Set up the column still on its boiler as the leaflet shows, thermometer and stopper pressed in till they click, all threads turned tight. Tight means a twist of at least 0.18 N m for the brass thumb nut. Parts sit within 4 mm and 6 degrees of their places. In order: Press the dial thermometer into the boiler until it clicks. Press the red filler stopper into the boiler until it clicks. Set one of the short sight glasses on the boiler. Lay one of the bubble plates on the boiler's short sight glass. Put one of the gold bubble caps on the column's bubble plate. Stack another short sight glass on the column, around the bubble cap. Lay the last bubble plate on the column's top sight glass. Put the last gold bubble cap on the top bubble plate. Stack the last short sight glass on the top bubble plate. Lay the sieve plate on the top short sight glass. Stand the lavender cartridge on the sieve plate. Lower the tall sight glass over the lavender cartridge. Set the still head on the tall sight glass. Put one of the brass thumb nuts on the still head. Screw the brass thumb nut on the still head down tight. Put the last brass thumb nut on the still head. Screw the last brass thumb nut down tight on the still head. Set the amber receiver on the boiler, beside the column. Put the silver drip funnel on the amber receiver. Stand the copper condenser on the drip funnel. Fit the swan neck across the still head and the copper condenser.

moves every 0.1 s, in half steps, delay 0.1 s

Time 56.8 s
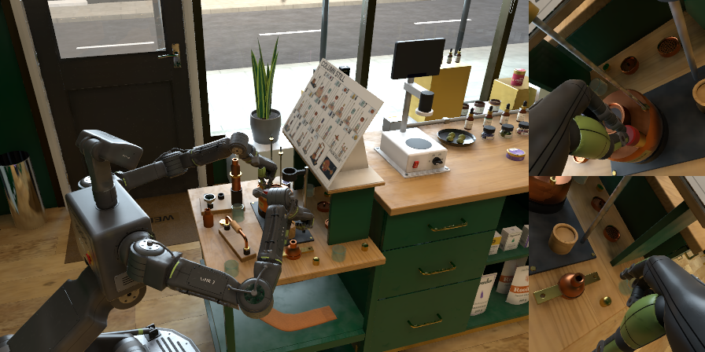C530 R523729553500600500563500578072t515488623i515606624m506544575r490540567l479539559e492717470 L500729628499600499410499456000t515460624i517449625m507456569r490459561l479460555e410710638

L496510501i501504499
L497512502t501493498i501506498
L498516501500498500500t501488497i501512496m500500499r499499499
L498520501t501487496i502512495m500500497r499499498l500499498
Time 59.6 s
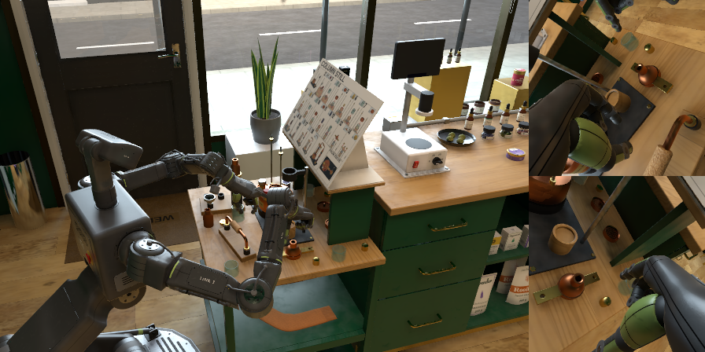C530 R523729553500600500563500578072t515488623i515606624m506544575r490540567l479539559e492717470 L481731580503599515400502509017t515475624i515431626m507457574r490460565l478461559e413711634

L474550409510530501500i500483500l501500501
L471558414509528499500
L470562424506524498500
L469562434504518499500
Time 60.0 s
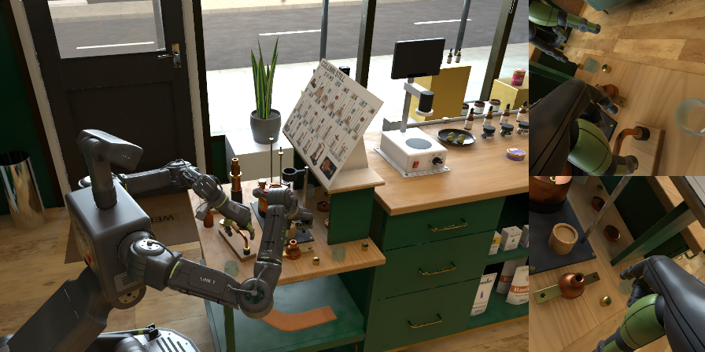C530 R523729553500600500563500578072t515488623i515606624m506544575r490540567l479539559e492717470 L476744562507597521405500530042t515492624i515414626m507457574r490460566l479461560e418717627

L473552448504514499500e512518475
L478538462503510501500e508500487
L488516482e503494498
L495502496500502500500
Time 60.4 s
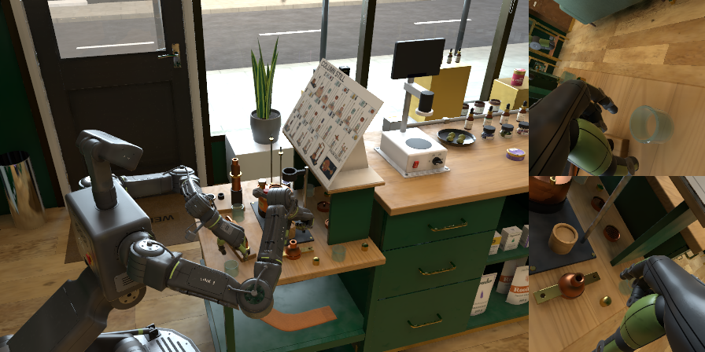C530 R523729553500600500563500578072t515488623i515606624m506544575r490540567l479539559e492717470 L472752554508597523407499537043t515493624i515414626m507457574r490460566l479461560e420719624

hold
hold
L492514488502502499500e503492498
L488528477502506499500e508486490
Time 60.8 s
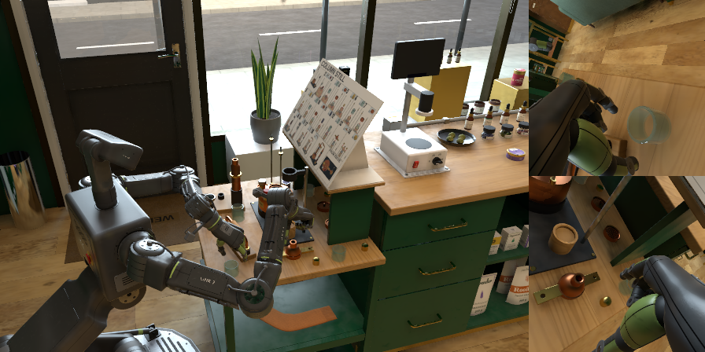C530 R523729553500600500563500578072t515488623i515606624m506544575r490540567l479539559e492717470 L472754553509597523407499537043t515493624i515414626m507457574r490460566l479461560e420718623

L485530474502506499500e508492487
L487524480500504500500
L492512488
L495504496500502500500
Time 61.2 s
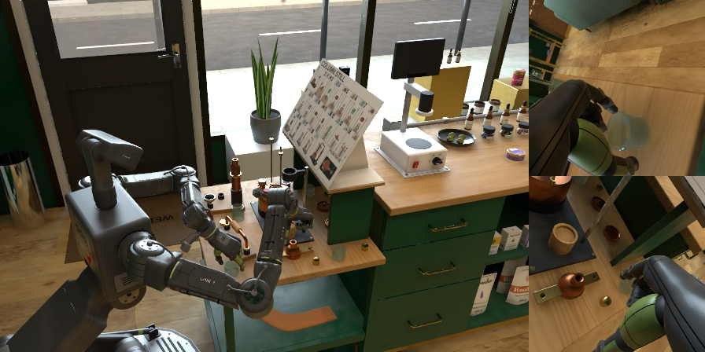C530 R523729553500600500563500578072t515488623i515606624m506544575r490540567l479539559e492717470 L470759549510597524409499541043t515493624i515414626m507457574r490460566l479461560e421718621

L497498499
Lt500494500i500504500
hold
Li500504500
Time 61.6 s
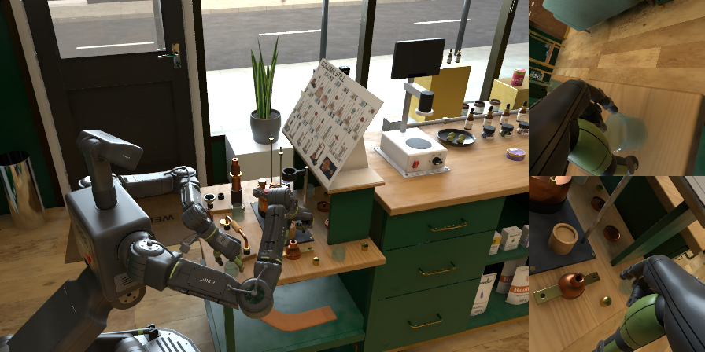C530 R523729553500600500563500578072t515488623i515606624m506544575r490540567l479539559e492717470 L470759549510597524409499541037t515489624i515417626m507457574r490460566l479461560e421718621

Lt500496500i500505500
Lt500497500
Lt500497500i500505500
Lt500497500i500505500
Lt500496500i500505500
hold
Lt501489498i501511498m500500498r500500498l500500498
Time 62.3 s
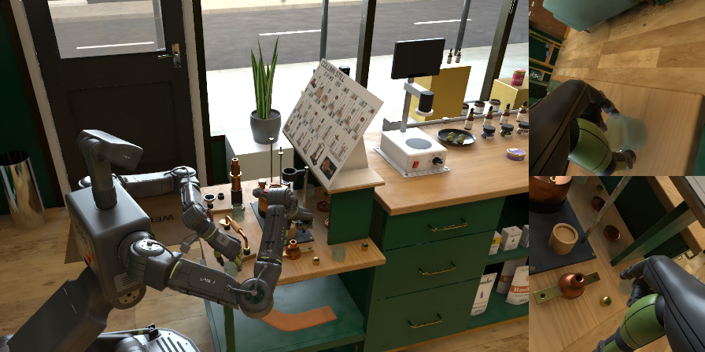C530 R523729553500600500563500578072t515488623i515606624m506544575r490540567l479539559e492717470 L470759549510597524409499541030t514485624i515423626m507457574r490460566l479461560e421718621

Lt502482497i502518496m500500497r500500497
Lt502480496i502520495m500500497l501500497
Lt502478496i502521496m500500497r500500497
Li502520496m500500497r500500497l501499498
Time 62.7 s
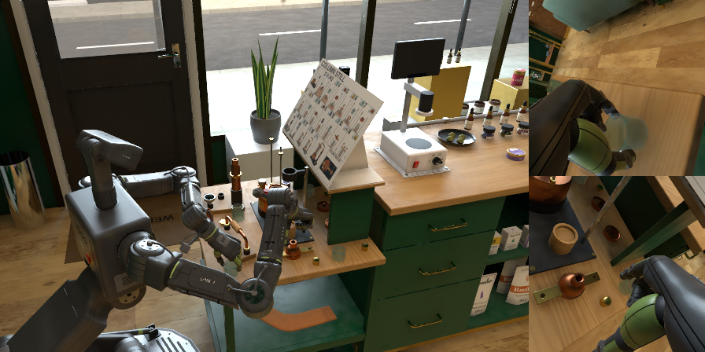C530 R523729553500600500563500578072t515488623i515606624m506544575r490540567l479539559e492717470 L470759549510597524409499541028t515484624i515425625m507457570r490460563l479461557e421718621

Lm500500497l500500498
Lm500500497r500500497l500500498
hold
L498494501m500500497r500499497l500499498
L495476508500498500500e500474507
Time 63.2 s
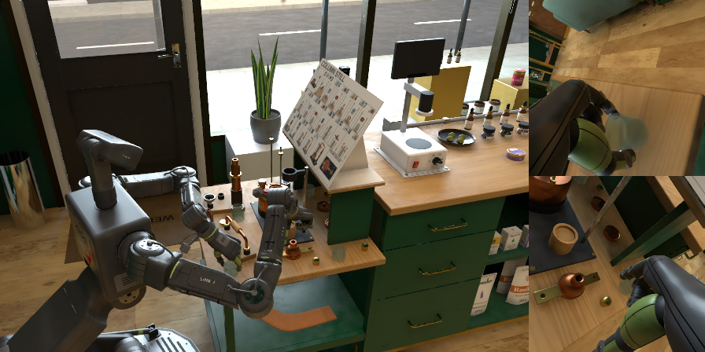C530 R523729553500600500563500578072t515488623i515606624m506544575r490540567l479539559e492717470 L470759549510597524409499541028t515483624i515425625m507457566r490460560l479460554e421718621

L493454519500496500500e496446517
L492434539497492499500m500499498r500499498l500499498e486442530
L491422556497488499500
L493420569497486499500
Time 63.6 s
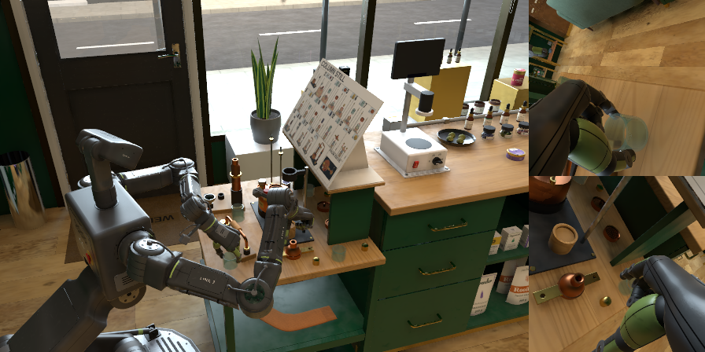C530 R523729553500600500563500578072t515488623i515606624m506544575r490540567l479539559e492717470 L469749554509597523407500537028t515483624i515425625m507456564r490459557l478459552e418707628

L496420579497486499500m500499499r499499499
L502426587496484501500
L508434590497484499500
L517442596497484499500
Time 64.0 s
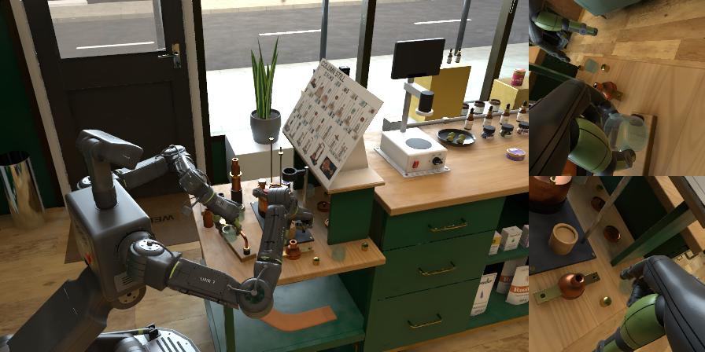C530 R523729553500600500563500578072t515488623i515606624m506544575r490540567l479539559e492717470 L468734569507597521404501528028t515483624i515425625m507455563r490458556l478459551e412702636

L521450598497484499500
L526456602499484498500
L530462602499484498500
L535466601499484498500e469488522
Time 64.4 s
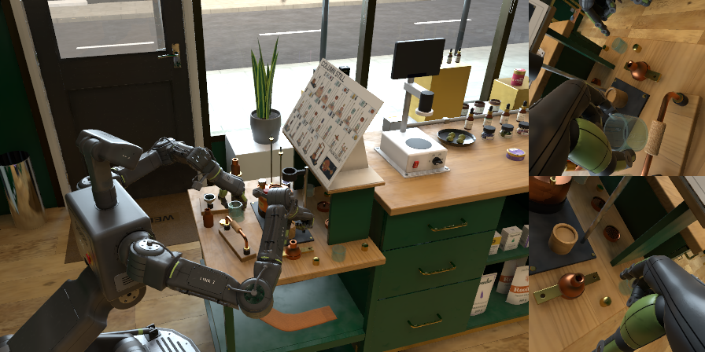C530 R523729553500600500563500578072t515488623i515606624m506544575r490540567l479539559e492717470 L474723593505598520401502515029t515483624i515425625m507455562r489458556l478458551e401699645

L538472602499484498500
L541476600499484498500
L545480599502484499500
L553488597502484499500
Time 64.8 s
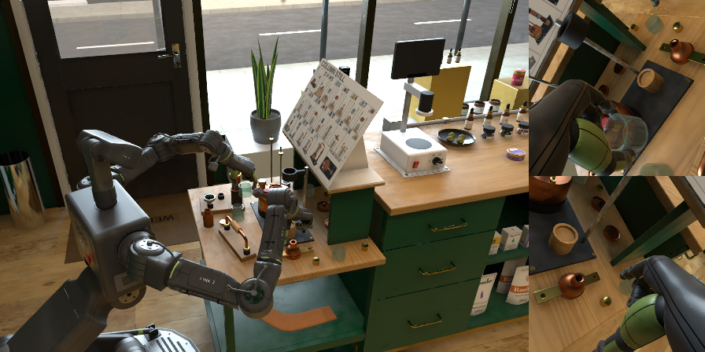C530 R523729553500600500563500578072t515488623i515606624m506544575r490540567l479539559e492717470 L483717615503598519400503503029t515483624i515425625m507455562r489458556l478458551e398697647

L562496591503484501500
L569510577506484501500
L574522562506486501500
L570534545507490503500e549498454
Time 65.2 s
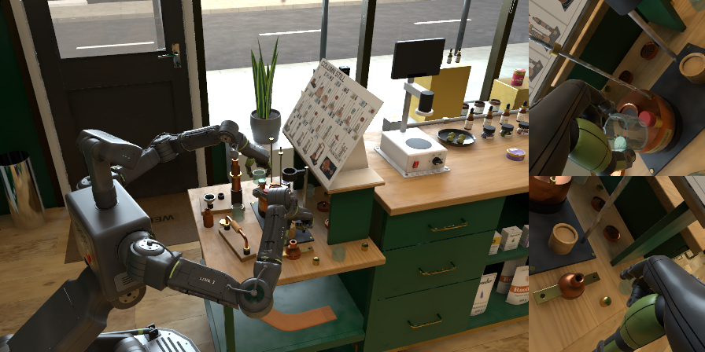C530 R523729553500600500563500578072t515488623i515606624m506544575r490540567l479539559e492717470 L494717632500598521400501493029t515483624i515425625m507455562r489458556l478458551e403696644

L558538527508492502500t501479496r500499499
L539532513507494500500
L524528504
L509514499
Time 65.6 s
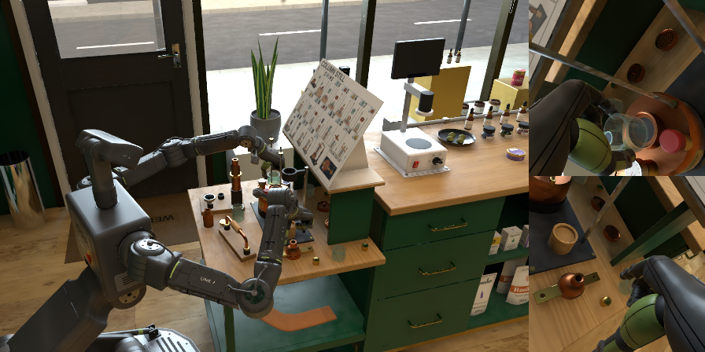C530 R523729553500600500563500578072t515488623i515606624m506544575r490540567l479539559e492717470 L508726639495597525401499486029t514483624i515425625m507455562r490457556l478458551e413697634

L502504499502500499500
hold
hold
hold
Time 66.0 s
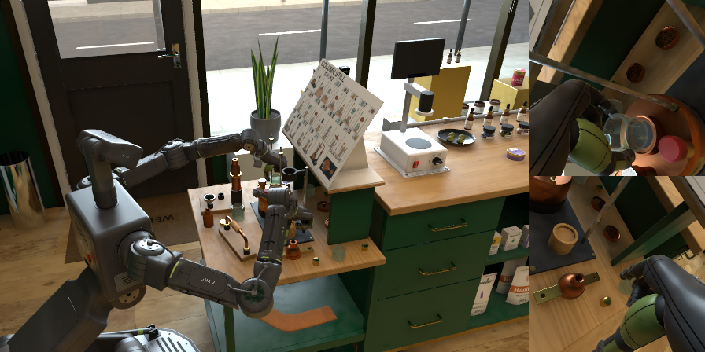C530 R523729553500600500563500578072t515488623i515606624m506544575r490540567l479539559e492717470 L509727640496597526401499486029t514483624i515425625m507455562r490457556l478458551e413698634

hold
hold
L496498498
hold
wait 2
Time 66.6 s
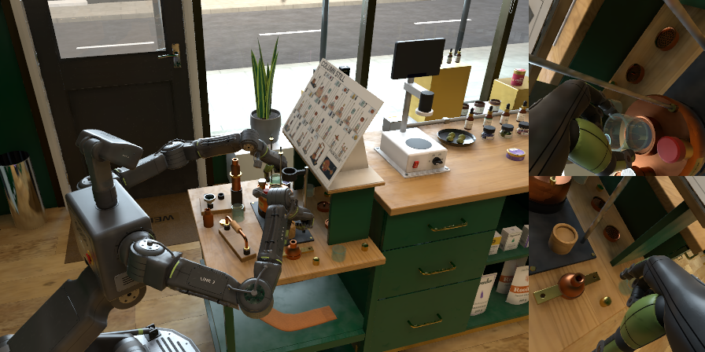C530 R523729553500600500563500578072t515488623i515606624m506544575r490540567l479539559e492717470 L509727639496597526401500486029t514483624i515425625m507455562r490457556l478458551e413698634

L497500502
L495500503499500498500
L494502502
L496504501
L497508499
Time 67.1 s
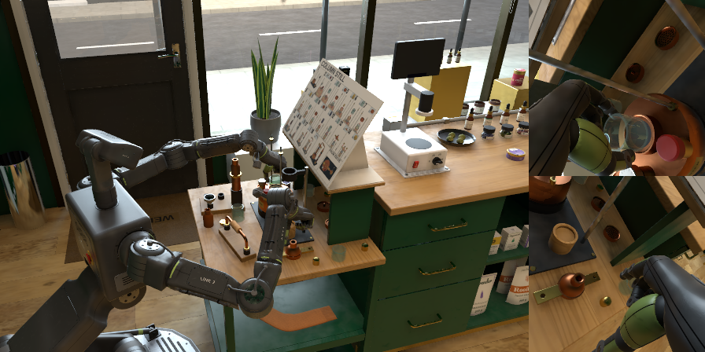C530 R523729553500600500563500578072t515488623i515606624m506544575r490540567l479539559e492717470 L508728639496597525401500486029t514483624i515425625m507455562r490457556l478458551e412699635

L497508499
L497508499
L498508501
L498508501
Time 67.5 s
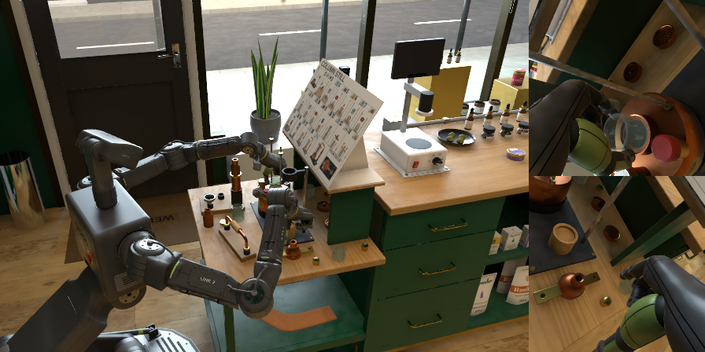C530 R523729553500600500563500578072t515488623i515606624m506544575r490540567l479539559e492717470 L508731639496597525401500486029t514483624i515425625m507455562r490457556l478458551e412700635

L497508502
L496508501
L496512501
L498498501
